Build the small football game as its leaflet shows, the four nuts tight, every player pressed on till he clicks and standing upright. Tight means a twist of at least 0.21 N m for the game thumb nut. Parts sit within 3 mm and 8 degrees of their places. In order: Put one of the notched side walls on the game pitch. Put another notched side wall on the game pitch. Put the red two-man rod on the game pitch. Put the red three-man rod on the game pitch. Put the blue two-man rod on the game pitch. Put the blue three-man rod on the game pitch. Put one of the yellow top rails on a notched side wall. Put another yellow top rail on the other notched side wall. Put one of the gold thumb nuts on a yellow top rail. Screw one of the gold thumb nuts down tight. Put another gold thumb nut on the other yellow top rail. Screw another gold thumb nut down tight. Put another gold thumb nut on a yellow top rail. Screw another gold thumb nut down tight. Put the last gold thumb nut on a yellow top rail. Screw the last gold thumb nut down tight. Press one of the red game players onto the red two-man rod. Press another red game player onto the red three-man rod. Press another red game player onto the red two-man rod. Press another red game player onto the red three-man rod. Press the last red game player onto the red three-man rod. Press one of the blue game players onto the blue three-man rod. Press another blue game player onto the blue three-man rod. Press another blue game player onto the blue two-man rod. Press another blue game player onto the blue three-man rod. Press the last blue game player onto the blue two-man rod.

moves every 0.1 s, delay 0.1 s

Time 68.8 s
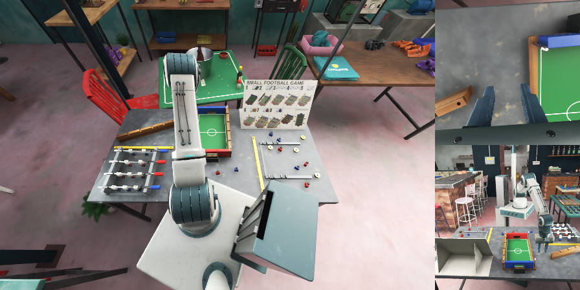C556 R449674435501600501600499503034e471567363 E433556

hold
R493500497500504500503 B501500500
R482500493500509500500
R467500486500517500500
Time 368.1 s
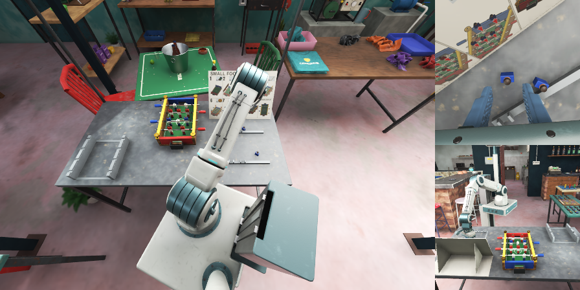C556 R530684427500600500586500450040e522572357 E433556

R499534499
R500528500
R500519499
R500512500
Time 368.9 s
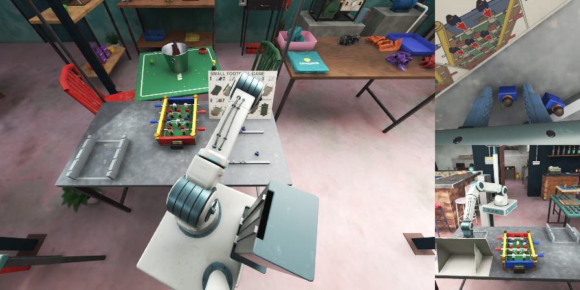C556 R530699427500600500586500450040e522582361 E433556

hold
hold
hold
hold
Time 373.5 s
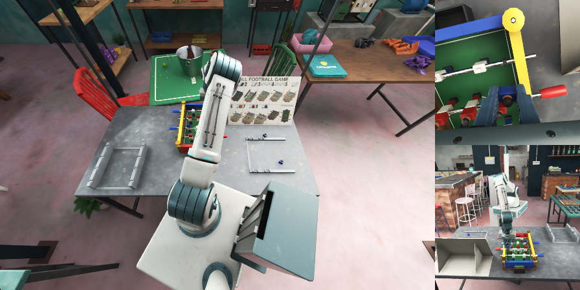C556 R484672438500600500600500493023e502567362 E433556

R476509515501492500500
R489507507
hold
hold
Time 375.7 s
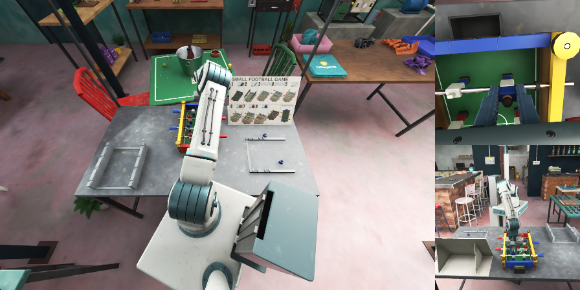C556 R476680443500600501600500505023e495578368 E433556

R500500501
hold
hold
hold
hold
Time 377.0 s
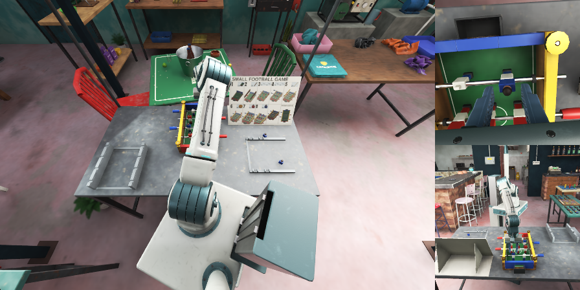C556 R477673443500600501600500504036e496573366 E433556

R543489482499513500500
R554496477499517500497e530481482
R560500474500519500500e533483481
R561500474500520500500
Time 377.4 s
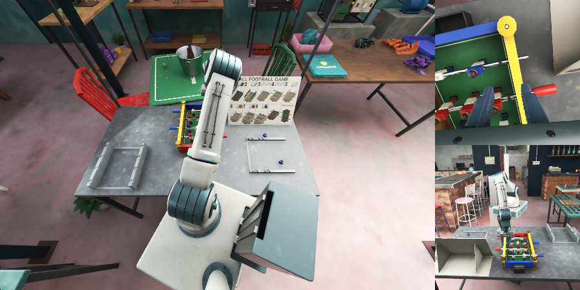C556 R492667436500600500599500487033e504564360 E433556

R561499474500520500500
R561499474500519500500
R562500474500519500500
R561500473499519500500e527495482
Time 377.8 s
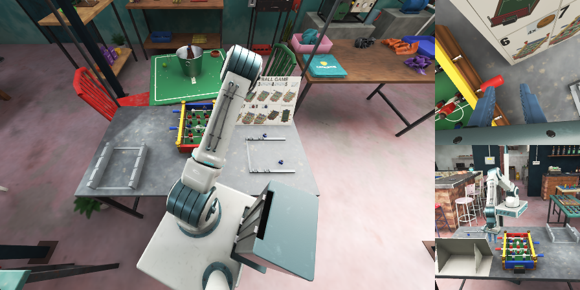C556 R517667426500600501592500461033e515558352 E433556

R561501474499520500500e528498482
R561502474500520500500
R561509474500519500500
R561518474500519500500
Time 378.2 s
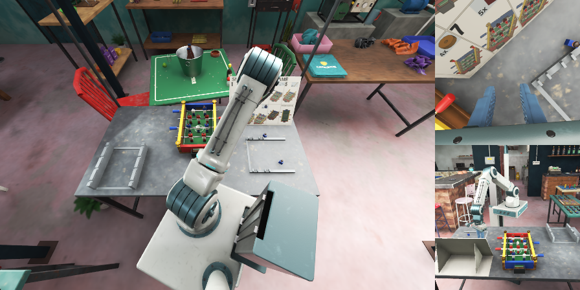C556 R542667416500600501578500437033e526557345 E433556

R559530475500518500500
R554535477500517500500
R541531482500513500500e523524497
R527520489500509499500e516517497
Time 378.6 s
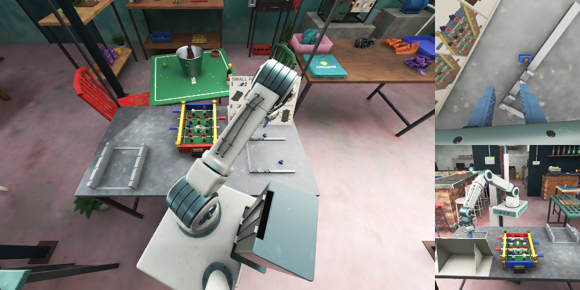C556 R566677405500600500559500419033e536564342 E433556

R513509495e508508498
R504503498e502503500
R500500500500500500500
hold
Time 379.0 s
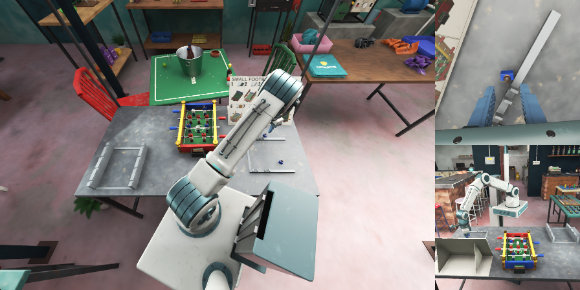C556 R573683402500600500553500415033e541569341 E433556

hold
R500515500500499500500
R500529500
R499534500500499500500
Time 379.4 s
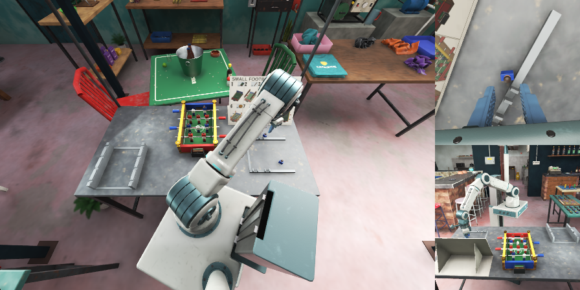C556 R573684403500600501553500415033e541569342 E433556

R499525501
R499516500
R500510500
R500505500
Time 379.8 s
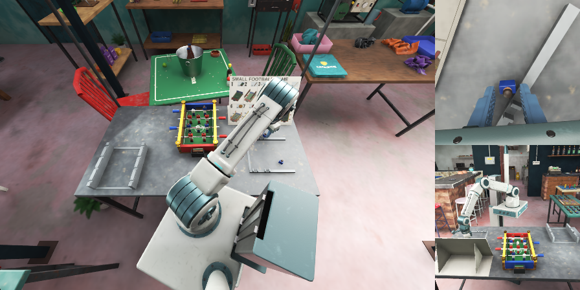C556 R573695403500600500554500416033e542577345 E433556

hold
hold
R500500500500500500479
hold
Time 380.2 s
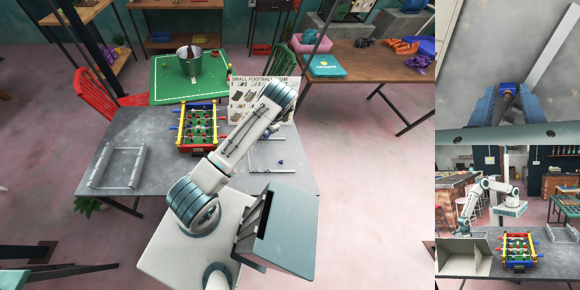C556 R573696403500600501554500416032e542578345 E433556

hold
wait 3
R500494500
R500487500
R497474500500499500500
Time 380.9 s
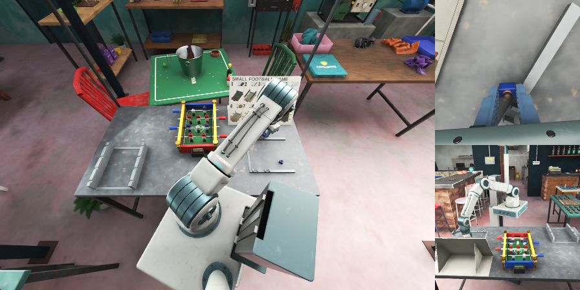C556 R573695403500600501554500416022e542577345 E433556

R492465500500498500500
R479457501500494500500
R464455501500490500500
R448454502500485500500e475457489
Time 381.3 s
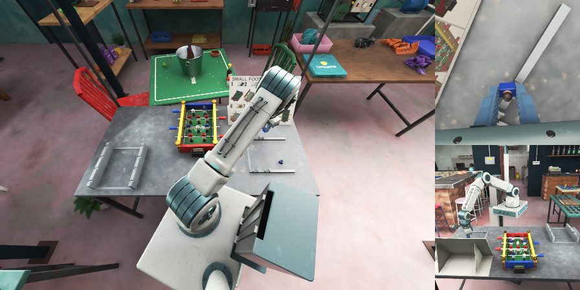C556 R567681403500600501558500419022e538567342 E433556

R440456502500483500500e472459489
R436465502499482500500e471466492
R435476503499482500500
R435488503499481501500
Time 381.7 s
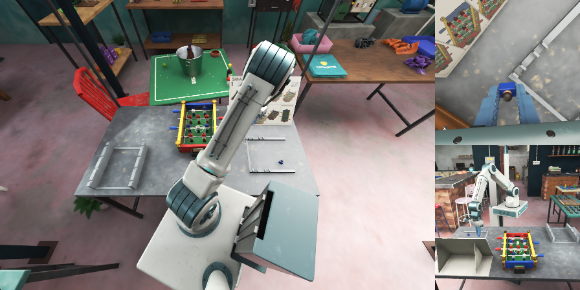C556 R543665404501600501576500435022e527550338 E433556

R435495503500481501500
R436499502500482500500
R435500503500482500500
R435500503500482500500e478496508
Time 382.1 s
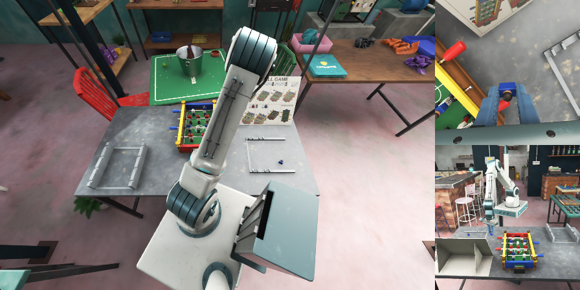C556 R517663405501600501590500456022e516544339 E433556

R436500503500482501500
R436500503500482501500
R436501503500482500500
R438502502500482500500
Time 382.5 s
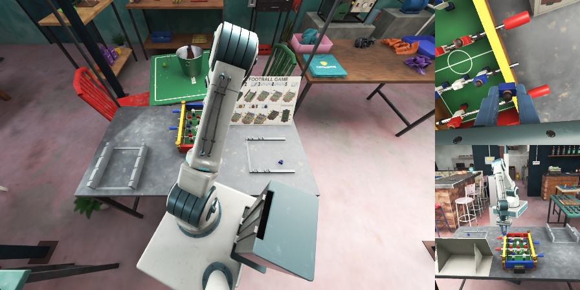C556 R490663406500600501598500481022e506543343 E433556

R443504502500483500500
R458511502500488501500
R473519502500493500500e490514515
R488521501500497500500
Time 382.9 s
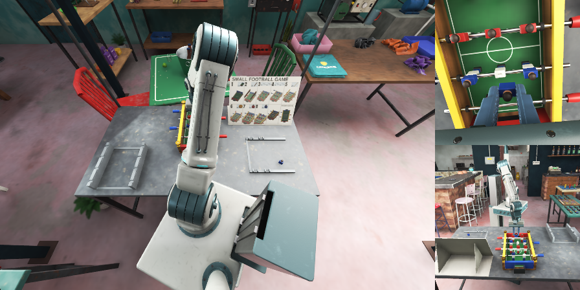C556 R470666407500600501600500501022e496545347 E433556

R496517500
R500509499
hold
R500500500
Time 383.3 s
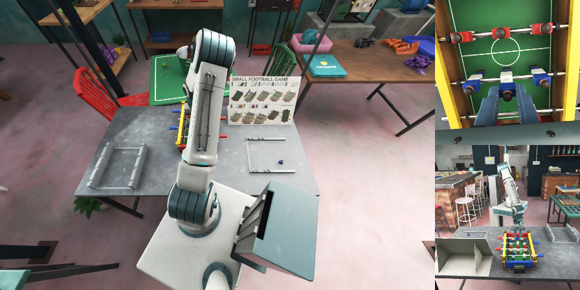C556 R468672407500600501600500502022e495549351 E433556

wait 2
R500501500
R499503500500499500500
R499505500
R499506500
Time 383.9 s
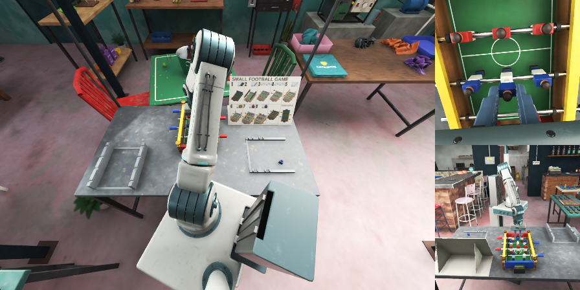C556 R468673407500600501600500503022e495549352 E433556

R499505500
R500504500
R500504500
R500505500
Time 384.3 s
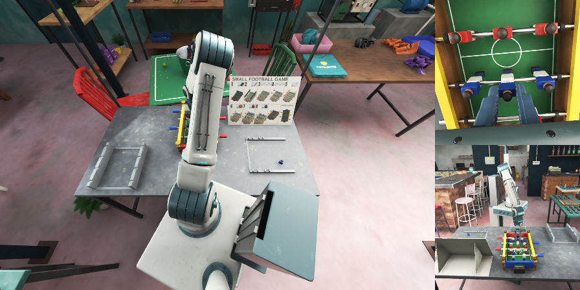C556 R468675407500600501600500503022e494551353 E433556

R500506500
R500506500
R500506500
R500506500
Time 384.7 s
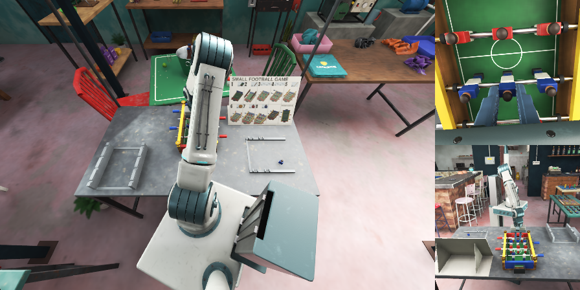C556 R467677407500600501600500503022e494552354 E433556

R500505500
hold
hold
R500502500500500500513
R500499500
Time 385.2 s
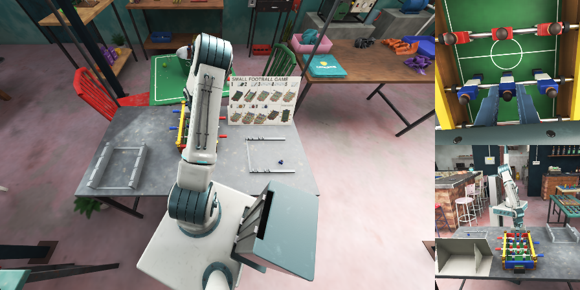C556 R467678407500600501600500503022e494552355 E433556

R500493500
R501485499
R504476498500501500500
R511471496500502500500
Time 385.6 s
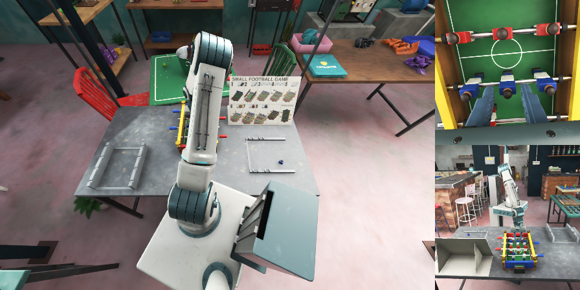C556 R468675407500600501600500503035e494551353 E433556

R525476489500504500500
R542486481500506500504e523483478
R555495476500508500500e529486478
R562498474500509500500e530488477
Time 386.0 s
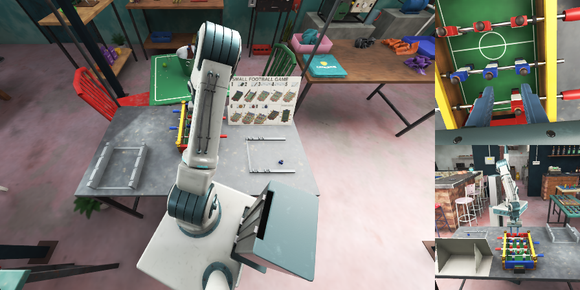C556 R477666403500600501600500498039e499543345 E433556

R563500472500510500500e529490477
R564500472499510500500
R564500472499510500500
R564500473500510500500
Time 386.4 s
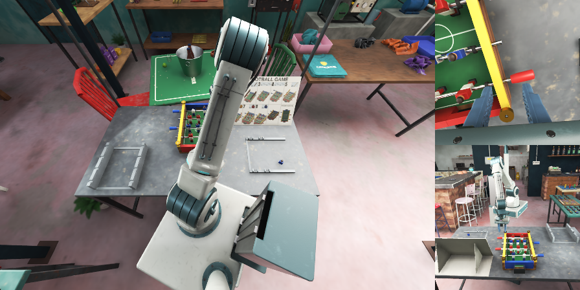C556 R503666392500600501599500485039e511539336 E433556

R564500473500510500500
R564500472500510500500e529500476
R564500472500510500500e529502476
R564500473500509499500e528504477
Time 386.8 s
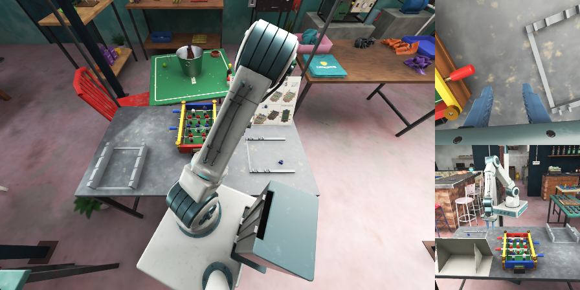C556 R529666381500600501596500471039e522538326 E433556

R564500473500509499500
R564503473500510500500
R564512473500510500500
R564522473499510500500
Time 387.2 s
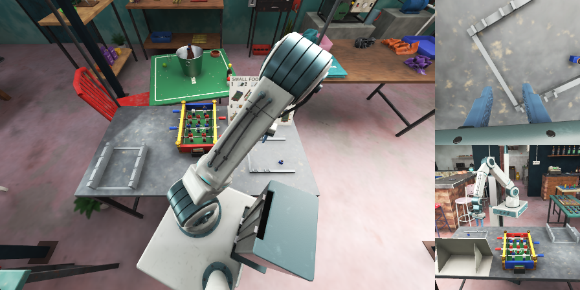C556 R555666370500600501591500459039e534539317 E433556

R562534474499509500500e538531492
R558540476500509500500e539536492
R544534481500507499500e530531494
R529523488500504499500e518521496
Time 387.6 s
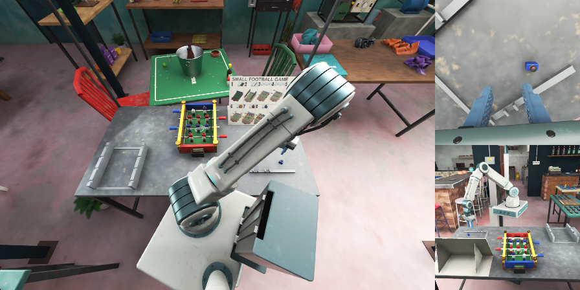C556 R581678359500600500585500447039e548551313 E433556

R513510495501502499500
hold
hold
hold
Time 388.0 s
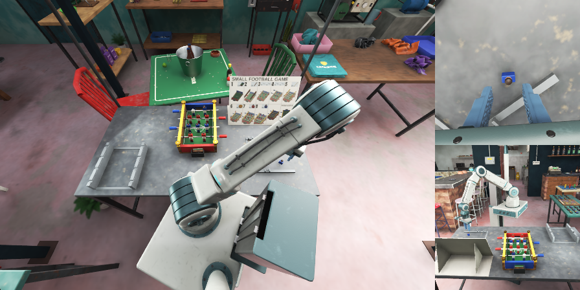C556 R588684356500600501582500443039e553557311 E433556

R500500501
R501509500
R501524499499501500500
R500533499
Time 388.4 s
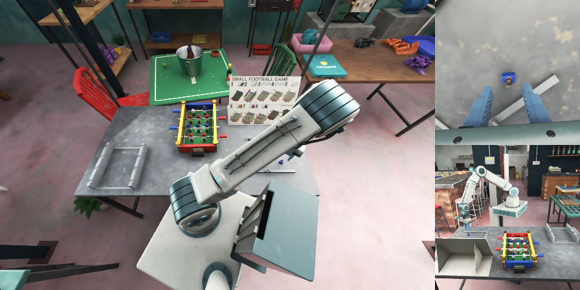C556 R589685356501600501582500443039e554557312 E433556

R500531500
R500522500
R500515500
R500508500
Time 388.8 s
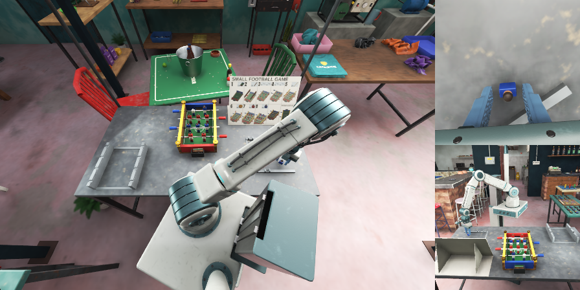C556 R589697356500600500582500443039e557566316 E433556

R500503500
hold
R500500500500500500473
hold
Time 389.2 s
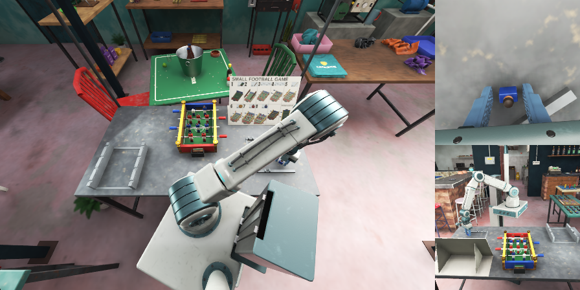C556 R589699356501600500582500443039e558567317 E433556

hold
hold
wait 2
R499494500
R498486501
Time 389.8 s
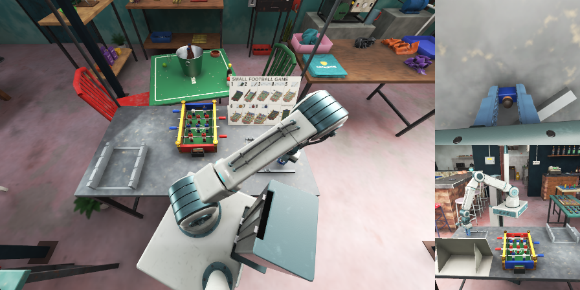C556 R589699356500600500582500443022e558567317 E433556

R492473505500499500500
R483462511500498500500
R469454521500495500500e474464501
R456453529500494500500e468463505
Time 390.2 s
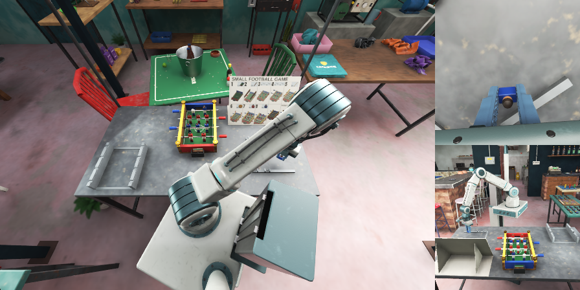C556 R584687359501600500583500444022e553559316 E433556

R447454535500492500500e465466508
R444458537500492500500
R444468538500492500500
R444480537500492501500
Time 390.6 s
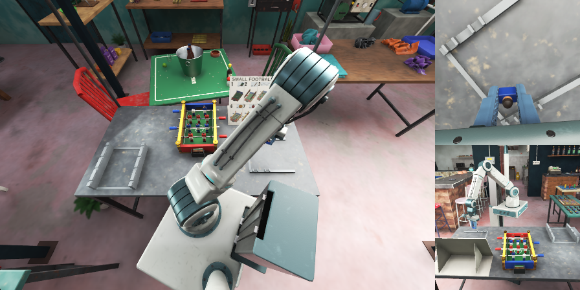C556 R563669373501600501589499454022e539545319 E433556

R444491537500492501500
R445497537500492500500e479501524
R444499538500492500500
R444500538500492500500
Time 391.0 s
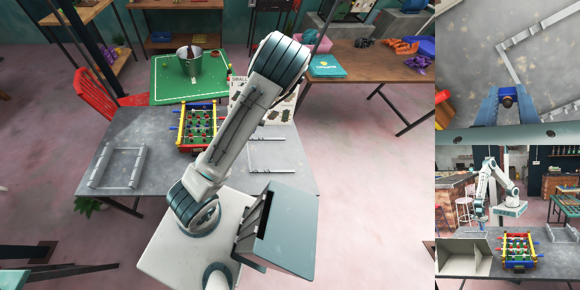C556 R540666388501600501593499464022e528542327 E433556

R444500538500492501500
R445500537500492500500
R445500537500492500500e478511526
R444500537500492500500e478513526
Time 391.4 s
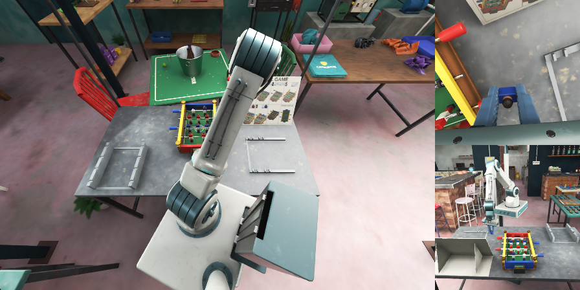C556 R517666403501600500597499474022e518545338 E433556

R444500538501492501500e477516526
R445500538501492500500e474517526
R444500538501492500500
R444500538500492500500
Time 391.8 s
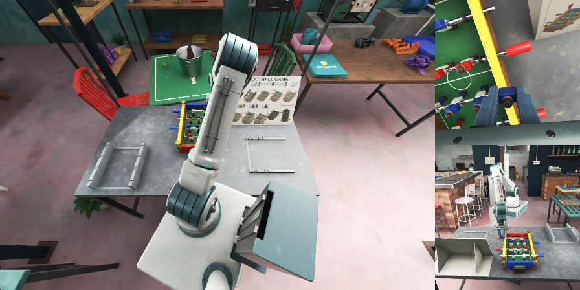C556 R494666418500600501599500486022e509551349 E433556

R444501538500492500500
R444503538500492500500
R446512536501493500500e470536527
R450520534501493500500
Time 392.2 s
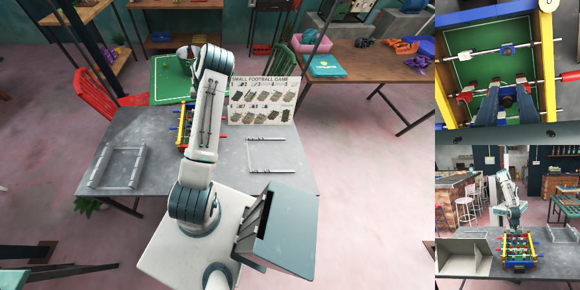C556 R472666434500600500600500497022e496561360 E433556

R462522526501495500500
R475517517501496501500
R489510507
hold
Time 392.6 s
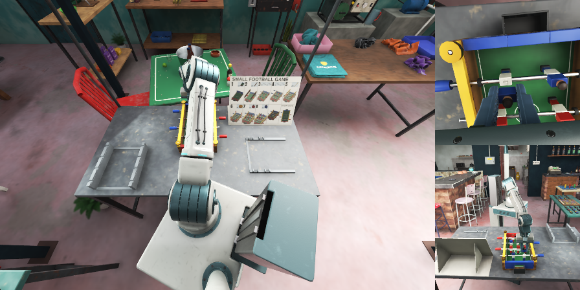C556 R458674443500600501600500503022e486575368 E433556

hold
R500499500
hold
R500501500
R500504500
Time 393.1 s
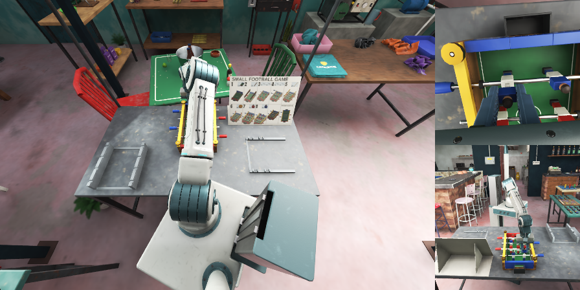C556 R457675443500600501600500504022e485576368 E433556

R500505500500500499500
R500506500500499499500
R500505500
R500504500
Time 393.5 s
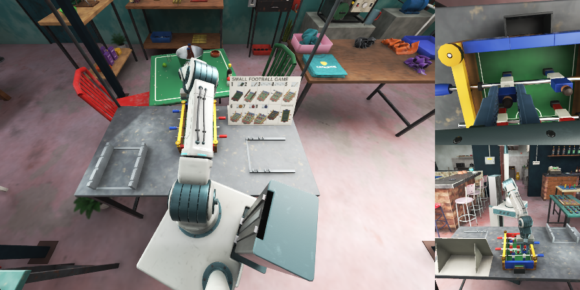C556 R457676443500600501600500504022e484577369 E433556

R500504500
R500505500
R500506500
R500506500
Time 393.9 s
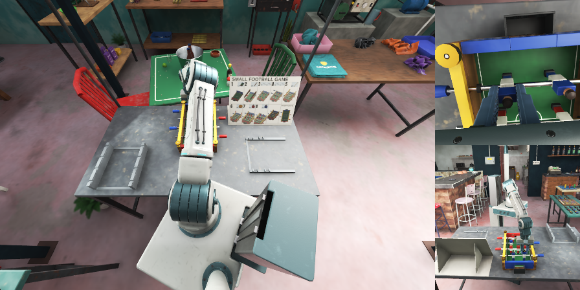C556 R457678443500600501600500504022e484578369 E433556

R500507500
R500506500
R500505500
R500505500
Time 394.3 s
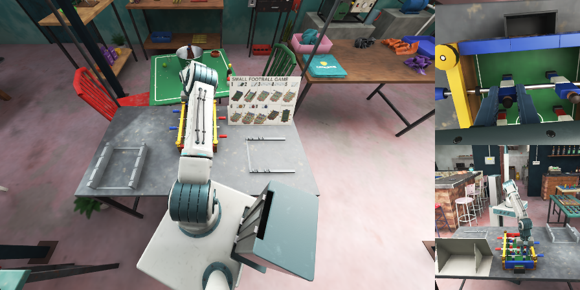C556 R457680443500600501600500504022e484580370 E433556

hold
hold
R500502500499500500513
R500500500
R500493500
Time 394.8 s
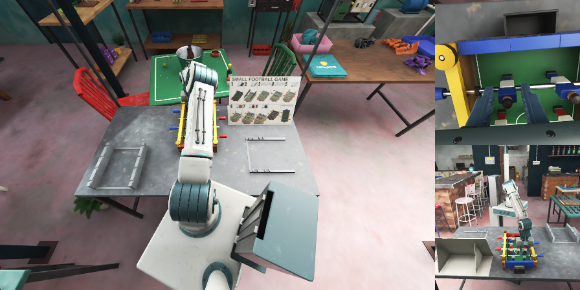C556 R457681443500600500600500504035e484580370 E433556

R500485500
R500474500
R500466498
R502458490
